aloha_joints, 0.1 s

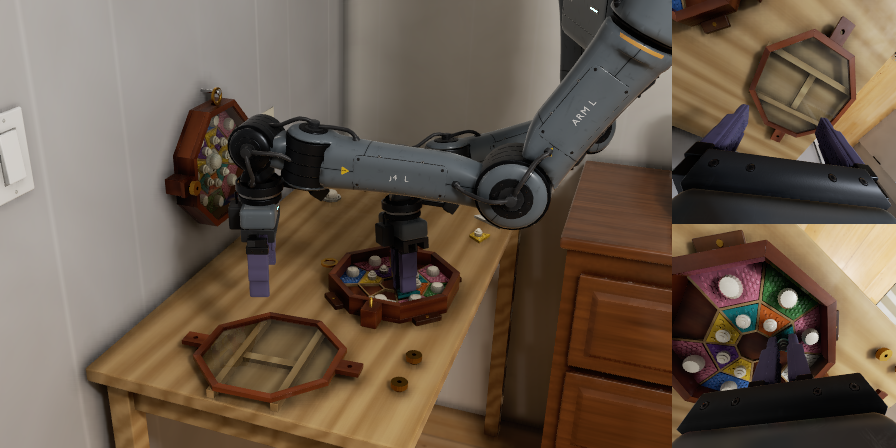R joints -10 -4 -26 97 24 -90 -23, 326 -52 35, -6 13 -99, -41 90 14, 15. L joints 24 -6 -13 74 0 -99 15, 556 109 138, 0 0 -100, 0 100 0, 94. Torso joints 632. Base. Camera 423 1199 719, 2 -91 -42, -100 -2 0
[0.425, -0.109, -0.235, 1.289, -0.003, -1.728, 0.261, 1.00, -0.178, -0.077, -0.459, 1.693, 0.419, -1.565, -0.407, 0.16, 0.632, 0.000, 0.000, 0.000]

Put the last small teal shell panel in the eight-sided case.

[0.426, -0.110, -0.235, 1.288, -0.003, -1.727, 0.262, 1.00, -0.137, 0.003, -0.585, 1.681, 0.466, -1.551, -0.316, 0.00, 0.632, 0.000, 0.000, 0.000]
